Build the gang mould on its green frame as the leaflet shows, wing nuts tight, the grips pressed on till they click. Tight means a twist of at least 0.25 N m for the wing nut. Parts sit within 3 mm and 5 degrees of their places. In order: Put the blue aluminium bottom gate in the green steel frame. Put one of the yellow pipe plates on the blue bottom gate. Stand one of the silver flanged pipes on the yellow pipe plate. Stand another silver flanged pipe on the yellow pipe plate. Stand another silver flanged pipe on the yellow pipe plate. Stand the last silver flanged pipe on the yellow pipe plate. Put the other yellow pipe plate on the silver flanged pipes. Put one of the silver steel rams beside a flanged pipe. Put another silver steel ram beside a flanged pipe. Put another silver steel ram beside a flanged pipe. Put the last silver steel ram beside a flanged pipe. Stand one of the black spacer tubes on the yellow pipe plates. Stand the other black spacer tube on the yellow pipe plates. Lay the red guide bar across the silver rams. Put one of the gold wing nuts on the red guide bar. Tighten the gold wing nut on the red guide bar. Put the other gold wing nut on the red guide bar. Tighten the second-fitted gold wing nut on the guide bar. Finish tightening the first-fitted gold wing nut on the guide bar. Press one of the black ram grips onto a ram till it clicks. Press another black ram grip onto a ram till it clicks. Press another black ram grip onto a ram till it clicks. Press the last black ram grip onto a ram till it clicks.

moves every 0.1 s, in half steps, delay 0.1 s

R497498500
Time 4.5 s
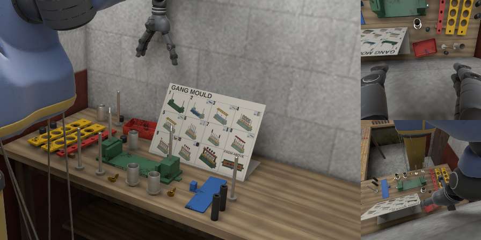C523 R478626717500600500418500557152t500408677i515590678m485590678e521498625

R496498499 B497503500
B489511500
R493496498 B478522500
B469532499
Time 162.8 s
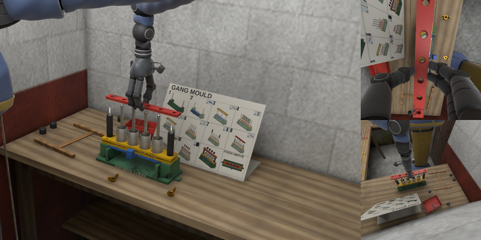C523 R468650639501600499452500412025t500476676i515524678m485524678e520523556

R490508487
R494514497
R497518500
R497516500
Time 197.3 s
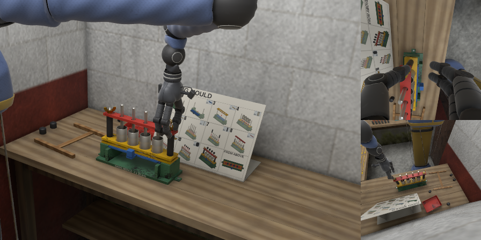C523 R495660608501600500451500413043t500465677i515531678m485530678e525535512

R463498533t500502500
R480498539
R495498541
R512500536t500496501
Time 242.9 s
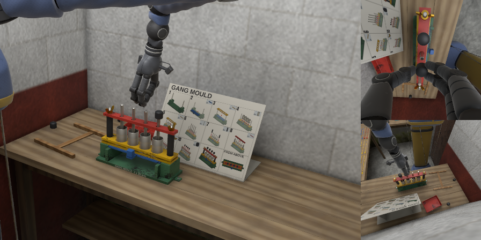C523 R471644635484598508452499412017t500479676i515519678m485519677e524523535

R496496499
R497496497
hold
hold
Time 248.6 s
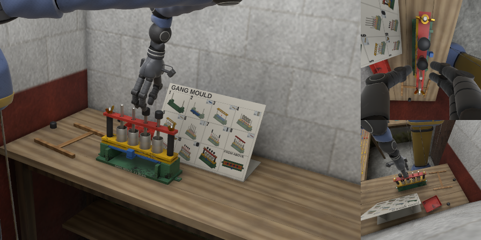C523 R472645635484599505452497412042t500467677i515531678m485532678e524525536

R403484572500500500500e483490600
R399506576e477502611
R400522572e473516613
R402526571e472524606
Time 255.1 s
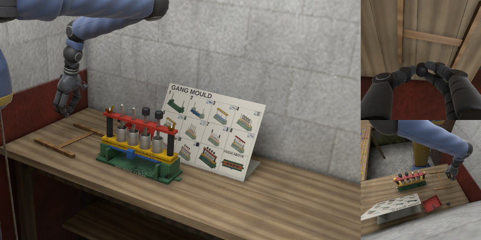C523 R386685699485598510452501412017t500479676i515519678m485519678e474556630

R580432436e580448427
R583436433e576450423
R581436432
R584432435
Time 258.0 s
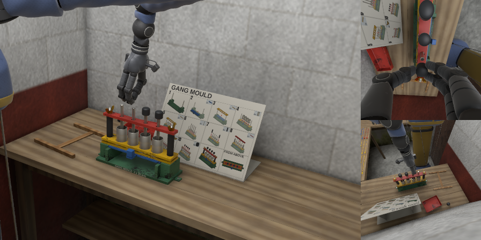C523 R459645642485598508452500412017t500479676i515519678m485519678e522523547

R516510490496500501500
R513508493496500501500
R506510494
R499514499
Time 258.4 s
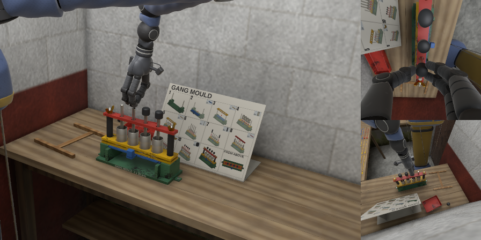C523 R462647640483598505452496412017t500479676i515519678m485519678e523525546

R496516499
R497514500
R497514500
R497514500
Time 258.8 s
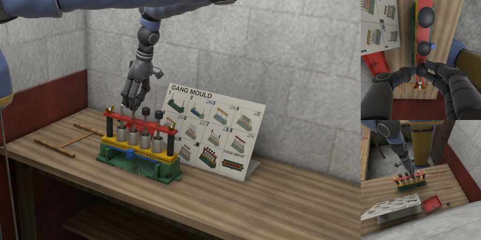C523 R462651640483598505452496412017t500479676i515519678m485519678e523527546

hold
R497504497i500486495m500483494
Rt500521491i500484494m500481493
Rt500524490i500482493m500479492
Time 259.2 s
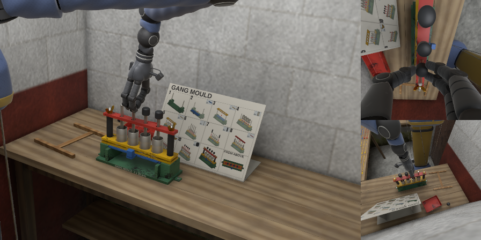C523 R462652640483598505452497412017t500479676i515519677m485519678e523528547

Rt500525488i500481492m500479491
R497510500
R496516499t500525489
R497518497
R497520497
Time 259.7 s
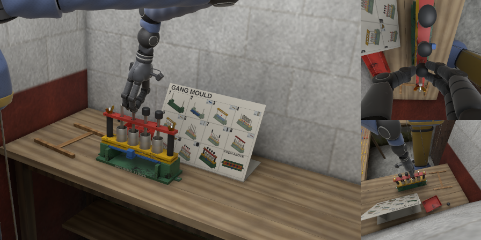C523 R462653640483598505452497412017t500480675i515519677m485519678e523528547

hold
R497516497
R497506497
R497494497
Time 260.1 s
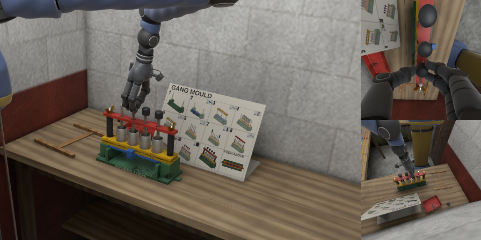C523 R462653641483598506452497412016t500480675i515519677m485519677e523528547

R496488496
R494488497
Rt500522490i500483493m500480492
R494498500t500525489i500481493m500478492
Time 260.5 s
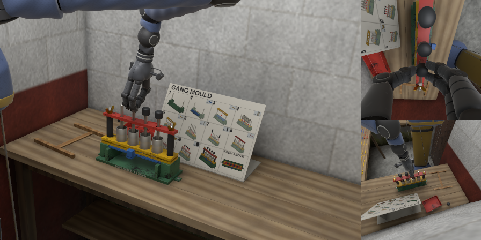C523 R462652640483598505452497412017t500480676i515520677m485519678e523528546

R496504499
R497506500
Rt500524489i500480492m500478491
hold
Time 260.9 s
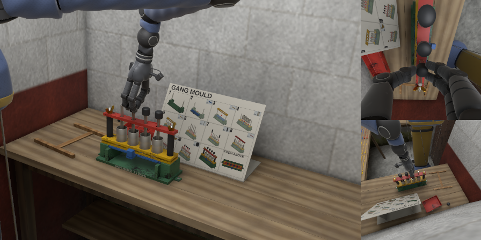C523 R462652640483598505452497412017t500480675i515520678m485520678e523528546

hold
Rt500513495i500490496m500488496
Rt500501500i500499500m500499500
Rt500499500i500501500m500501500
Rt500497500i500503500m500503500
Rt500497500i500504500m500504500
Rt500492500i500508500m500509500
Rt500489500i500510500m500511499
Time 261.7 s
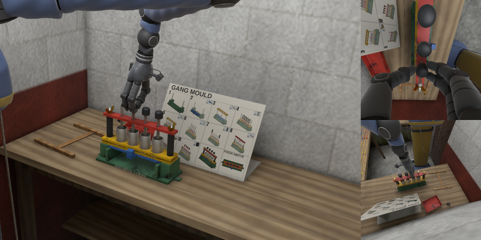C523 R462653640483598505452496412025t500476676i515524678m485524678e523528547

Rt500492501i500507500m500508500
Rm500503500
hold
R497482500
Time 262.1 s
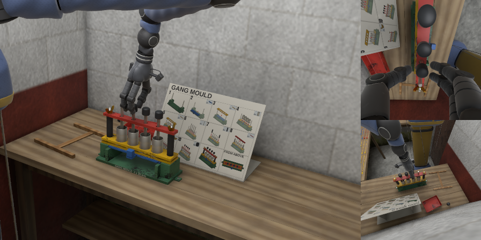C523 R462653640483598505452496412042t500467677i515531678m485532678e523528547

R497452503500502500500
R490438527499512499500
R478446566497526497500
R469474600497536497500e478488594
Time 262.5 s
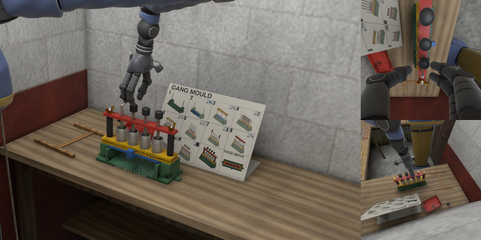C523 R461644644484599506447496415042t500467677i515532678m485532678e523525547

R469506614497542497500e472504609
R469532614499544496500
R469544609500544494500
R470548604501542496500
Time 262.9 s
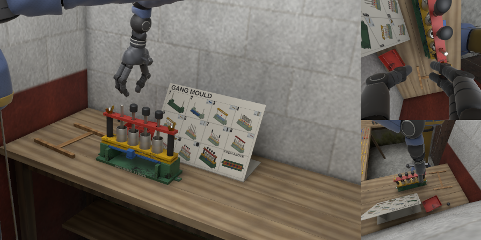C523 R456647668489599507424496435042t500467677i515532678m485532678e517525569

R472552603501542496500
R472556603501542496500e455546594
R470560601503540494500e449548594
R472562603504540496500e448554590
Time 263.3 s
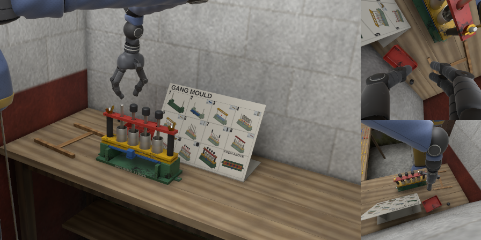C523 R450658689493599509408498460042t500467677i515532678m485532678e508534591

R470560601504540496500
R472568600506540497500
R473564599506540497500
R475566597506538497500
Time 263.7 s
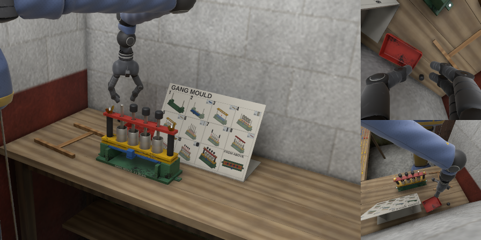C523 R445672711498599512401499488042t500467677i515532678m485532678e495545609

R472568597506538497500
R475570597506538497500
R475568594509538497500e413566568
R476562585509534497500e416556560
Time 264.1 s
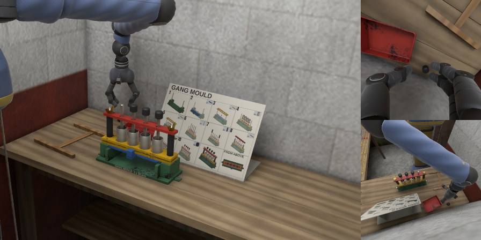C523 R440686732502599513401500515042t500467677i515532678m485532678e479558625

R482548565506526497500
R490530541506516497500
R496512516504508499500
hold
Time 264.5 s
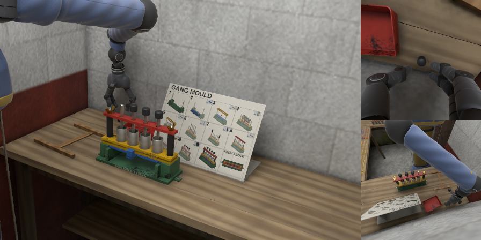C523 R437696744505599516405500532042t500467677i515532678m485532678e465567635

R500498497501500499500
hold
hold
R496518501
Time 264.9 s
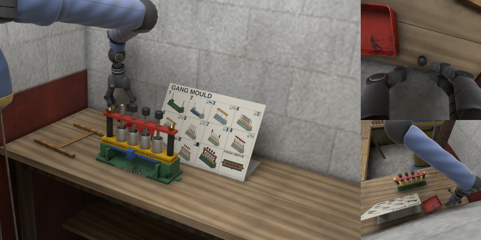C523 R437696744506598516405500532042t500467677i515532678m485532678e464568635

R497538503
R497546500
R497540500
R499534499
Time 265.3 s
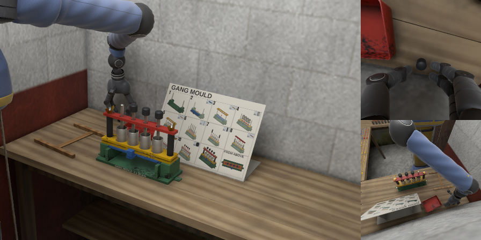C523 R437703744506599516405500532042t500467677i515532678m485532678e462572636

R497528497
R499512499
hold
hold
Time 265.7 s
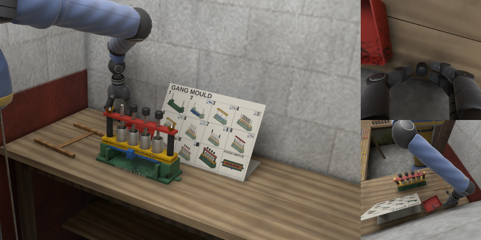C523 R437708744506599516405500532042t500467677i515532678m485532678e460576636

hold
Rt500505500i500496500m500495500
Rt500506500i500495500
Ri500495500m500495500
Rt500506500i500495500m500495500
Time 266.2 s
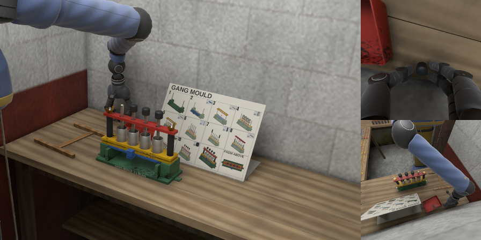C523 R437708744506598516405500532034t500472677i515528678m485528678e460576636

Rt500506500i500495500m500495500
Rt500506500i500495500m500495500
Rt500506500i500495500m500495500
Rt500502500i500499500m500495500
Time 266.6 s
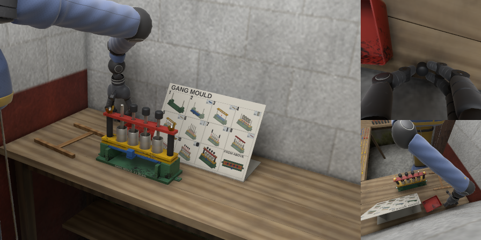C523 R437708744506598516405500532022t500478677i515523678m485522678e460576636

Rt500500499m500495500
Rt500507497i500495498m500496498
Rt500517494i500488496m500490496
Rt500522491i500484494m500487494
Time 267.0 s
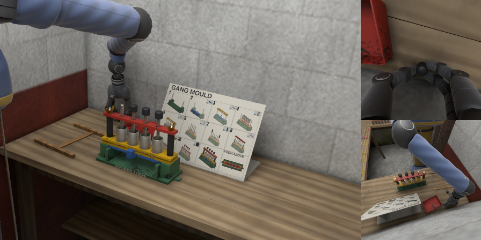C523 R437708744506598516405500532020t500479677i515522678m485520678e460576636

R497494497500498500500t500520492m500486495
R497478491500496500500
R499458482500492500500t500518493
R503438455499482499500
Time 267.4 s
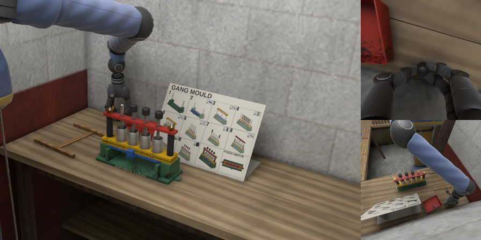C523 R436706743505598517405500530017t500481676i515522678m485520678e461575635

R507426427496470499500t500519491i500483494m500485494
R511420408494462500500t500522490i500481493m500483493
R511422400494458503500t500524488i500479492m500481492e583430442
R508424397494456503500t500525488i500478492m500480492e577430439
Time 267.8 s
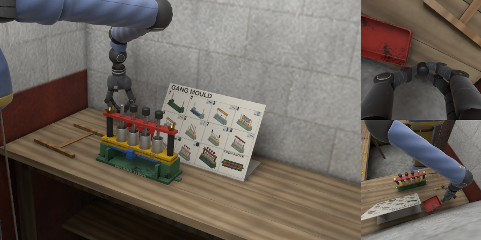C523 R438691728503599516400501508017t500481676i515522678m485520678e477563626

R508424397496456501500
R507426395496456501500
R508426394496454501500
R510428393496454501500
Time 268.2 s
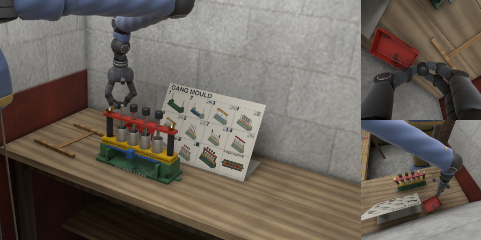C523 R440675706498599515403501477017t500481676i515522678m485520678e494549611

R510430393496454501500
R510430390496454501500e551444417
R508432391497454503500e546442416
R510432390497454503500
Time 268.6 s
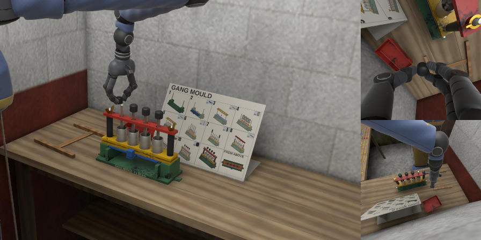C523 R443661684493599513416501446017t500481676i515522678m485520678e506537594

R510432393499454504500
R508444388499454504500
R508446394500456503500
R507460415500464503500
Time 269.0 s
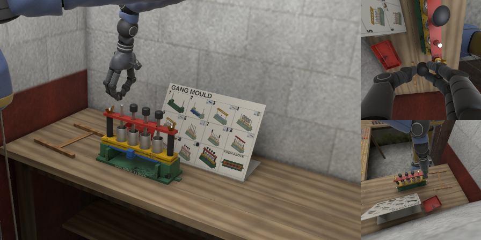C523 R445648661488599510437500422017t500481676i515522678m485520678e515527573

R504476441499472501500e516484445
R500492466499484501500e507492470
R499502482499490501500
R497504491
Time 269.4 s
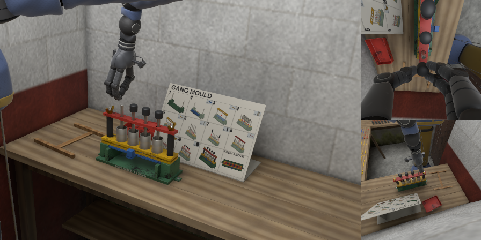C523 R447644649485598509451500413017t500481676i515522678m485520678e519523561

hold
hold
hold
hold
R504502496
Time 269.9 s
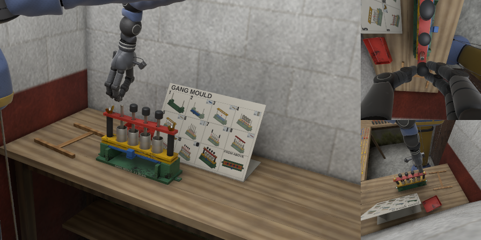C523 R447645649484598508452500412017t500481676i515522678m485520678e519523560

R513506493501500501500
R519508490503500503500
R519506490503500503500
R510510493
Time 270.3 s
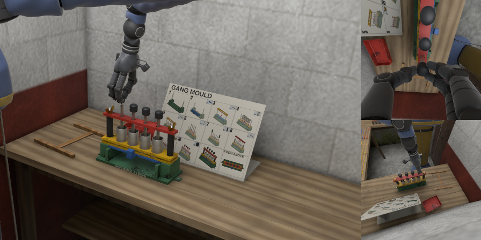C523 R450647648483598509453500412017t500481676i515522678m485520678e521525556

R500512497
R494516500
R496516501
R497516500
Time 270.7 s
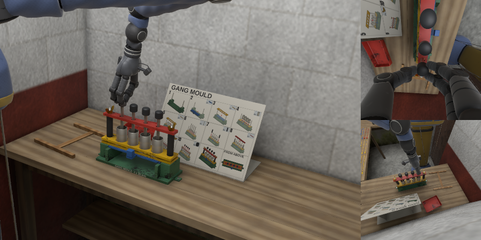C523 R451650647483598509453500412017t500481676i515522678m485520678e521527554

R499512499
R499506499
Rt500522491i500480493m500482493
R497504500t500524489i500478492m500480492
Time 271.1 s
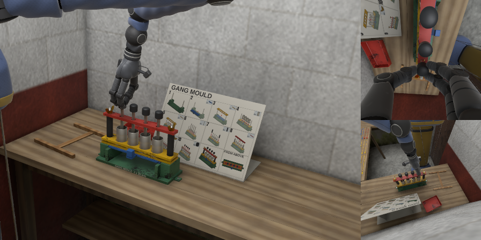C523 R451652647483598510453500412017t500481676i515522678m485520678e521528555

hold
hold
R499508499
R499514499
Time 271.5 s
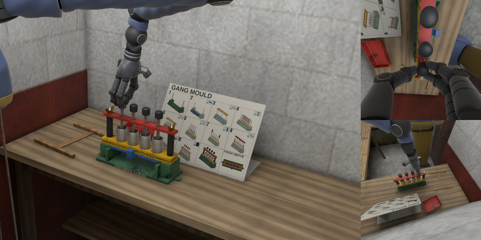C523 R451652647483598509453500412017t500481676i515522678m485520678e521529555

R497518497
R499520499t500525488i500479492
R499520499
R499518499
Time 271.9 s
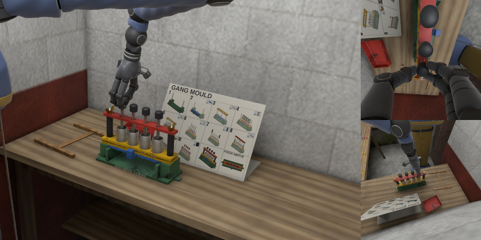C523 R451652647483598510453500412016t500482676i515522677m485520677e521529555

R497506497
R497494497
R497490497
R499488499
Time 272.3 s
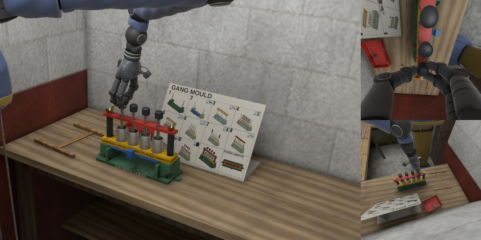C523 R451652647483598509453500412017t500482676i515522677m485520677e521529555

R497490497
R496496499
R497500500
R497504500
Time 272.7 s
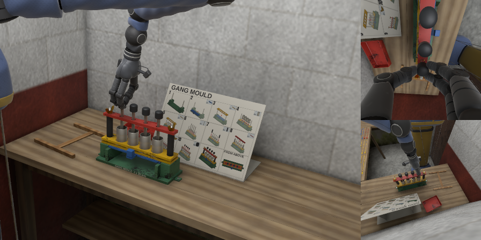C523 R451652647483598509453500412017t500482676i515522678m485520677e521529555

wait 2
Rt500519492i500484495m500485495
Rt500507498i500494499m500495499
Rt500499500i500501500m500501500
Rt500498500i500502500m500502500
Rt500497500i500503500m500503500
Rt500496500i500504500m500504500
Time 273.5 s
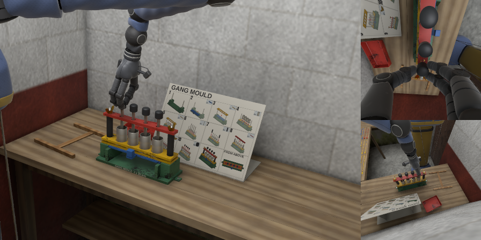C523 R451652647483598510453500412021t500479676i515524678m485522678e521529555

Rt500485500i500513500m500513500
R497498500t500485500i500511500m500515500
Rt500489500i500507500m500510500
Rm500504500
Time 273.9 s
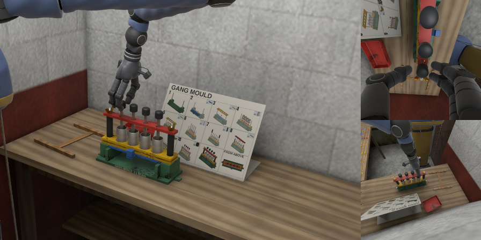C523 R451652647483598510452500412046t500465676i515535678m485534678e521529555

R496494499
R496472499
R497446500
R497420503
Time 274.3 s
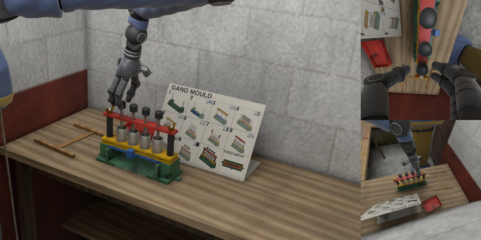C523 R451649647483598510452500412050t500463676i515535678m485536678e521529554

R500408508e499448484
R515416533
R530438560
R539468580
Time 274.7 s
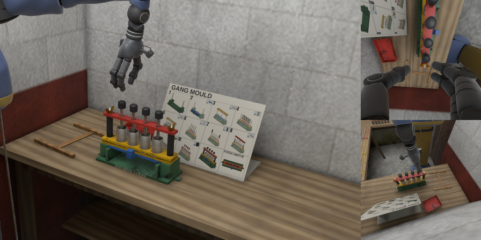C523 R453632651483598510452501412050t500463676i515535678m485536678e521519553

R543488584
R536498568e490496538
R525496548
R510494524
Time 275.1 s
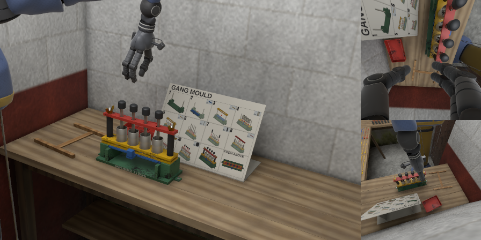C523 R462630667482598509453499412050t500463676i515535678m485536678e518517562

hold
hold
hold
hold
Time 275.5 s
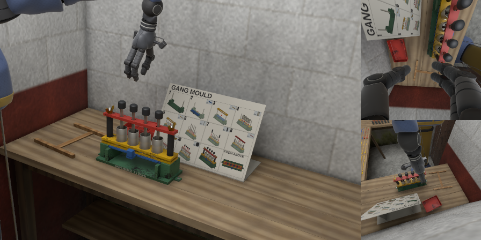C523 R463630669483598509453500412050t500463676i515535678m485536678e517516564

hold
hold
hold
hold
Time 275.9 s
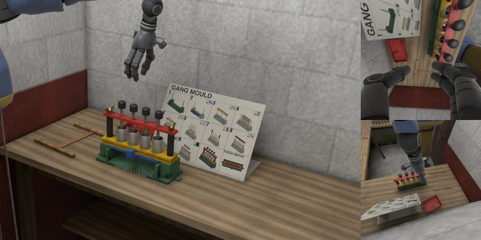C523 R463630669483598509453500412050t500463676i515535678m485536678e517516564

hold
hold
R497498500
hold
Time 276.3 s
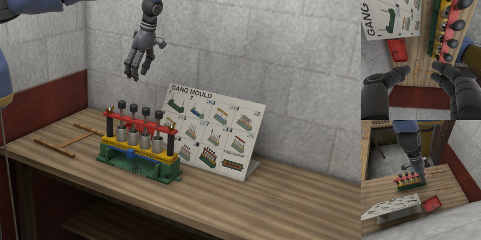C523 R463630669483598510452500412050t500463676i515535678m485536678e517516564

hold
hold
hold
hold
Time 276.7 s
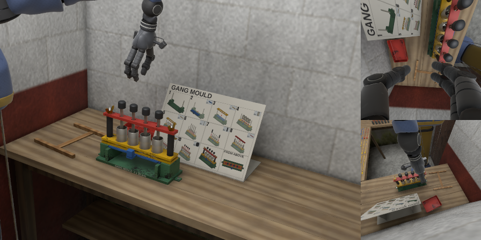C523 R463630669483598510452500412050t500463676i515535678m485536678e517516564

done
